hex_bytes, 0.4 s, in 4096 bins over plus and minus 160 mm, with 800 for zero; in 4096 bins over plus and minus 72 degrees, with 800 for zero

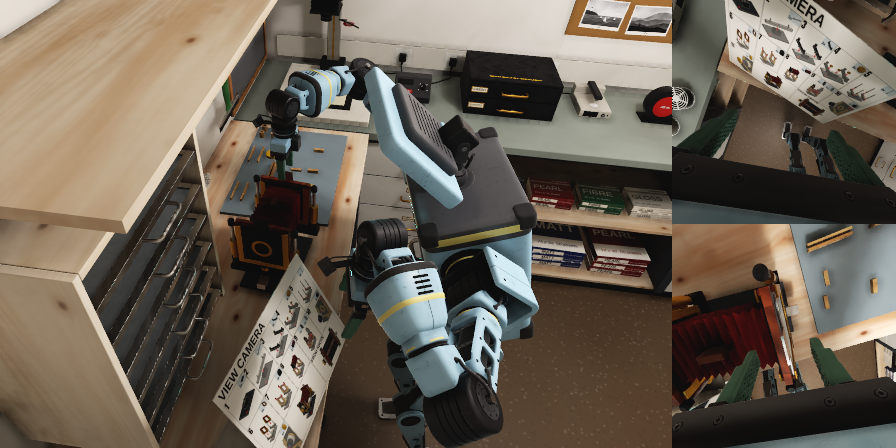R -119 883 1190, 0 100 0, 24 0 97, 62. L 48 822 637, -26 97 -1, -3 0 100, 110. Base. Camera 1175, 2 68 73, 100 -3 0

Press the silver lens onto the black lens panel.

8D4AE369D7708748BA6F3800800800800800800000800800800
